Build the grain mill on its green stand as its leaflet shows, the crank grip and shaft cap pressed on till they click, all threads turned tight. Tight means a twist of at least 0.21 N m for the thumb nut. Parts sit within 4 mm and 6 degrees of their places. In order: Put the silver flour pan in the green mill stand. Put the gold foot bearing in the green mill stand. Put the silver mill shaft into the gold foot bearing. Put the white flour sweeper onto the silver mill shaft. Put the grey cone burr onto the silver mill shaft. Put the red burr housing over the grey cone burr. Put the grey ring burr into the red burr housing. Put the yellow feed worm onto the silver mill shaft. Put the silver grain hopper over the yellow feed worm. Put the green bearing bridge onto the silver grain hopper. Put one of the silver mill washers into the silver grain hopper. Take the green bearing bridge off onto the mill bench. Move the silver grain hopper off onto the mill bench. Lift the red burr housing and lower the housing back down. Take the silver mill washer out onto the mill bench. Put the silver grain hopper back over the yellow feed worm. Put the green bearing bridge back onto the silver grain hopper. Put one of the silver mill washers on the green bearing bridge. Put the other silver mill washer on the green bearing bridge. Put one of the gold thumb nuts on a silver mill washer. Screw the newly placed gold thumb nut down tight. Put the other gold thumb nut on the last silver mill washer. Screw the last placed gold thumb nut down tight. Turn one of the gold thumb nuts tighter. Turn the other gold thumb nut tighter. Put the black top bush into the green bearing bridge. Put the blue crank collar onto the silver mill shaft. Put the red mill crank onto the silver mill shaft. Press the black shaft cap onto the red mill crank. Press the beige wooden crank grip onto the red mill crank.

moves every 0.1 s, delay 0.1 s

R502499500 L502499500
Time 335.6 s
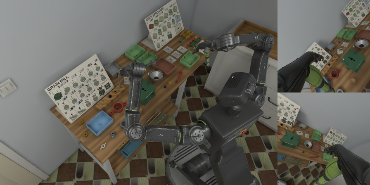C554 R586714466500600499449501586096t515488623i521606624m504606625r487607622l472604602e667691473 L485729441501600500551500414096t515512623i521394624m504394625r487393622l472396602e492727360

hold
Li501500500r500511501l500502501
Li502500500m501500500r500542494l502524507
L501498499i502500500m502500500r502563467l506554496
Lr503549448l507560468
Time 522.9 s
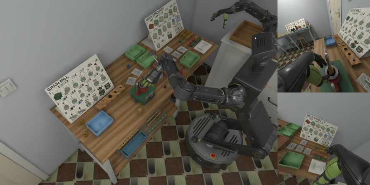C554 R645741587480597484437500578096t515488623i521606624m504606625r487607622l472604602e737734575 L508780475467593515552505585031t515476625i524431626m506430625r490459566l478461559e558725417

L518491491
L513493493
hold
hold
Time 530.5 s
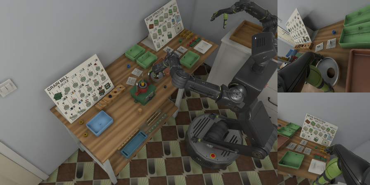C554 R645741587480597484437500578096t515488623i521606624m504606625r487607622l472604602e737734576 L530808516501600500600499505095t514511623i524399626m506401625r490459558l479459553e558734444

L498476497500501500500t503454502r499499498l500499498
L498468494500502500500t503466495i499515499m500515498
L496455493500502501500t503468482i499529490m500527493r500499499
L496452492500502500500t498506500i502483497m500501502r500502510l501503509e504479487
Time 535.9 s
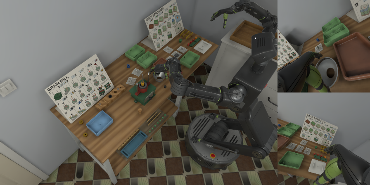C554 R645741587480597484437500578096t515488623i521606624m504606625r487607622l472604602e737734576 L536808517501600500589499455096t507518620i522384620m504380623r490460566l479461560e555735432

hold
hold
hold
L500498499
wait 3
Lt508490504i502515506m502518502
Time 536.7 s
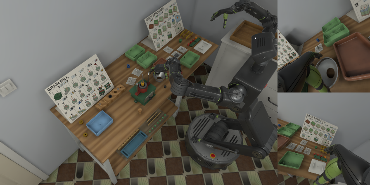C554 R645741587480597484437500578096t515488623i521606624m504606625r487607622l472604602e737734576 L536808517501600500589499455096t507518620i522384620m504380623r490460566l479461560e555735432

hold
hold
Lt502497501i501500500m501506500
Li500499500m500506500
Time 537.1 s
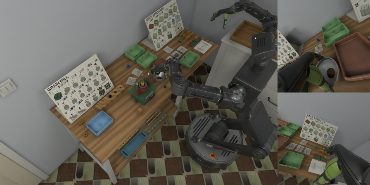C554 R645741587480597484437500578096t515488623i521606624m504606625r487607622l472604602e737734575 L536808517501600500589499455096t514514622i524397625m506398625r490460566l479461560e555735431

Lm500506500
Lt501488504i499504501m500504501
Lt501472506i499512503m500512501r500499498l500500498
Lt502456505i499519504m500520500r500500497l501500497
Lt502453503i499522504m500524499r500500497
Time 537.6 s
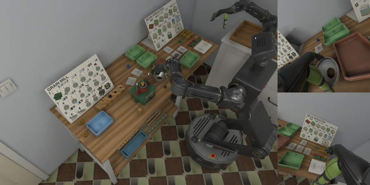C554 R645741587480597484437500578096t515488623i521606624m504606625r487607622l472604602e737734576 L536808517501600500589499455096t514512623i524397625m506400625r490460566l479461560e555734431

L500500499t502454502i499523504m500525498r500500497l501499497
L500497499r500500497
L500491498r500500497l500500498e502492500
L499480497r500500497l500500498
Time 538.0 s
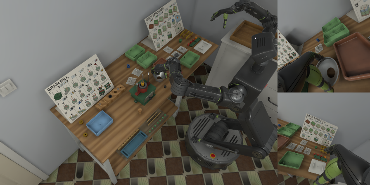C554 R645741587480597484437500578096t515488623i521606624m504606625r487607622l472604602e737734575 L536807517501600500589499455095t514509624i524398626m506400625r490460561l479460555e555734431

L498470495
L496460494t503471488i499525494m500517497r500499497l500499498
L495452493t504471482i499529490m500526494l500499498
L496467494t499500501i501480497m500501503r500500508l500501506
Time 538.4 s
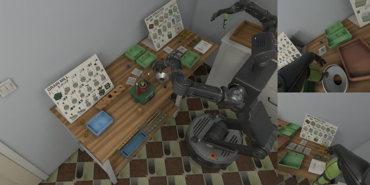C554 R645741587480597484437500578096t515488623i521606624m504606625r487607622l472604602e737734575 L535795515501600500589499455018t516460624i523427629m506428623r490460558l479460553e556728428

L499487497t497516507i501479501m500498504
L500499499t497516508i501496501m500498504
L500499499t499502502i500504499m500504501
Li500505500m500505500
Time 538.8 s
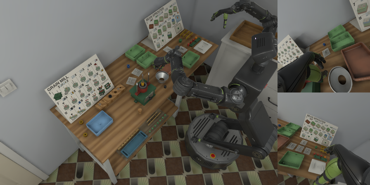C554 R645741587480597484437500578096t515488623i521606624m504606625r487607622l472604602e737734576 L534787514501600500589499455019t515462624i524421626m506435625r490460566l478461559e557726426

Lt500495500i500506500m500506500
Li500505500m500506500
Lt500498500i500506500m500505500
Li500506500m500506500
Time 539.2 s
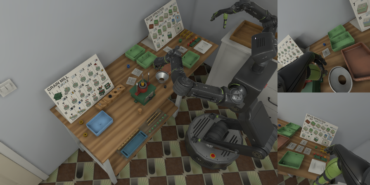C554 R645741587480597484437500578096t515488623i521606624m504606625r487607622l472604602e737734576 L534787514501600500589499455007t515458625i524429626m506443626r490460566l478461559e557726426

Lm500505500
Lt500511500i497489500m498492500
Lt500512499i497483501m498492499
Lt498524501i497483501m499492499
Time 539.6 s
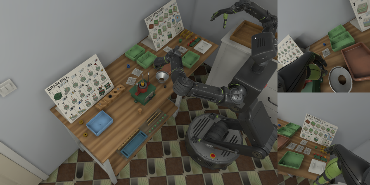C554 R645741587480597484437500578096t515488623i521606624m504606625r487607622l472604602e737734575 L534787514501600500589499455002t515458625i524434626m506447626r490460566l478461559e557726426

Lt494539500i500483500m500483505
Lt495534499i501483498m500483504
Lt496526496i501483497m500483503
Lt497520495i501483496m500482502
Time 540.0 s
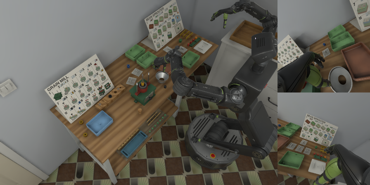C554 R645741587480597484437500578096t515488623i521606624m504606625r487607622l472604602e737734575 L534787514501600500589499455066t510498625i521407626m505427629r490460566l478461559e557726426

Lm500482501
Li500491497m500482499
Li500493497m500485498
Li500494498m500486497
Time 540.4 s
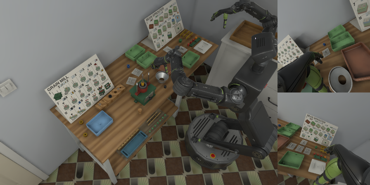C554 R645741587480597484437500578096t515488623i521606624m504606625r487607622l472604602e737734575 L534787514501600500589499455096t507516621i522391622m505407631r490460566l478461559e557726426

Li500496498m500487496
Li500498499m500488495
L502501499m500489495
L508510498
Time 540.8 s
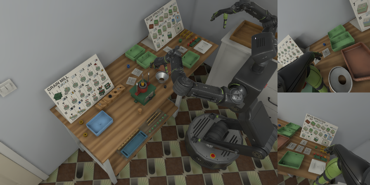C554 R645741587480597484437500578096t515488623i521606624m504606625r487607622l472604602e737734575 L534787514501600500589499455096t507518620i522384619m504387626r490460566l478461559e557726426

L513519498
L515523498
L515520498
L509511498
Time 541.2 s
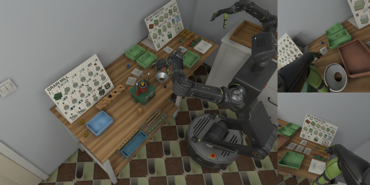C554 R645741587480597484437500578096t515488623i521606624m504606625r487607622l472604602e737734575 L538793514501600500589499455096t507517620i522383619m504380623r490460566l478461559e556728426

hold
hold
L500500499
L500506499
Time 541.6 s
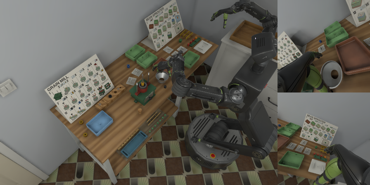C554 R645741587480597484437500578096t515488623i521606624m504606625r487607622l472604602e737734576 L541797513501600500589499455096t507517620i522383619m504380623r490460566l478461559e556729427

L500512499
L500515499e499504504
L500515498500500501500
L500512498
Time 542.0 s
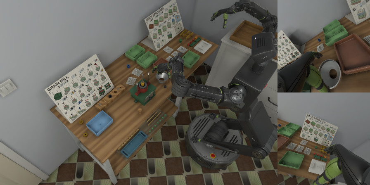C554 R645741587480597484437500578096t515488623i521606624m504606625r487607622l472604602e737734576 L541803513501600500589499455096t507517620i522383619m504380623r490460566l478461559e556731428

L501510499
L501509499
L500507499
hold
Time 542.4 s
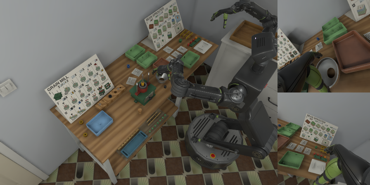C554 R645741587480597484437500578096t515488623i521606624m504606625r487607622l472604602e737734575 L541807513500600500589500455096t507517620i522383619m504380623r490460566l478461559e555733429

L500500499
hold
hold
Lt508490504i501520506m502519502
L501500498i501521506
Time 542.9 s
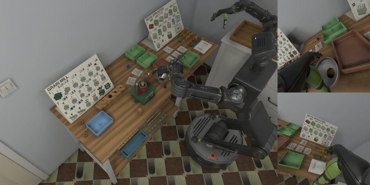C554 R645741587480597484437500578096t515488623i521606624m504606625r487607622l472604602e737734575 L541808513500600500589500455096t507517620i522383619m504380623r490460566l478461559e555734429

Li501516504m501514502
Lt502498501i501505502m500507501
Lt501497502i500506502m500501501
Lt501481505i499513503m500508501r500500499l500500499
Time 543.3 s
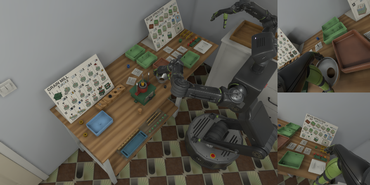C554 R645741587480597484437500578096t515488623i521606624m504606625r487607622l472604602e737734576 L541808513500600500589500455096t514513622i524398624m506398625r490460566l478461559e555734429

Lt501464505i499521502m500516500r500500497l501500498
Lt502451503i499528502m500523499l501499497
L500499499t502452502i499527501r500500497
L499494498r500500497l501500498
